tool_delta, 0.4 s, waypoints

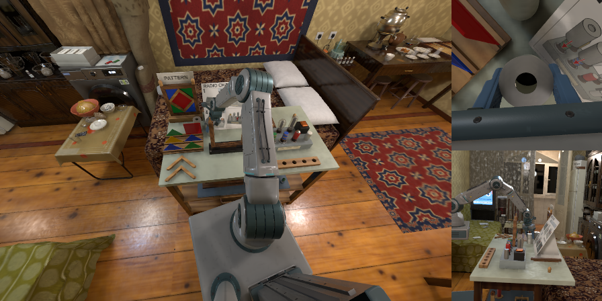R -101 706 705, -28 94 18, 53 0 85, 54. Base. Camera 767, 0 81 59, 100 0 0

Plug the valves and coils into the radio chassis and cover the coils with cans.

R504500487500500500490 B500500500
